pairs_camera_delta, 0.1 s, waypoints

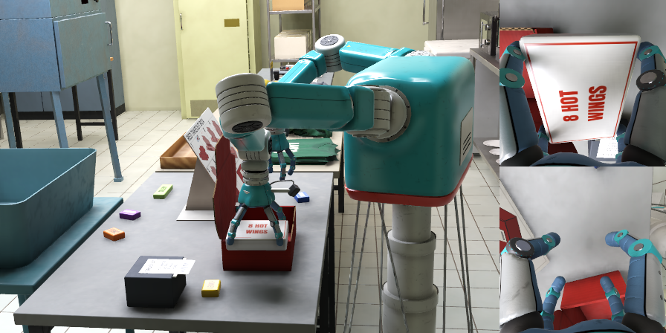R 79 21 2018, 5 96 27, 35 24 -91, 74, tips 0 -44 123, 44 0 123, 0 44 123, -44 0 123. L 19 157 1580, 4 96 28, 62 20 -76, 126, tips 0 78 119, 79 0 118, 0 -78 119, -79 0 119. Base. Camera 714, -4 -96 -28

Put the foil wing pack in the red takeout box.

R: position x=+0 y=+0 z=+0 rotation rx=-0.1 ry=+0.1 rz=+0.1 grip=+1 thumb thumb_x=+0 thumb_y=+0 thumb_z=+0 index index_x=+1 index_y=+0 index_z=+0 middle middle_x=+0 middle_y=+0 middle_z=+0 ring ring_x=+0 ring_y=+0 ring_z=+0 | L: position x=+6 y=-15 z=+51 rotation rx=+0.4 ry=+0.5 rz=-0.3 thumb thumb_x=-1 thumb_y=-8 thumb_z=+3 index index_x=-11 index_y=+2 index_z=+5 middle middle_x=-2 middle_y=+13 middle_z=+6 ring ring_x=+18 ring_y=+2 ring_z=+6 | base forward=+1 left=+0 turn_left=+0.0
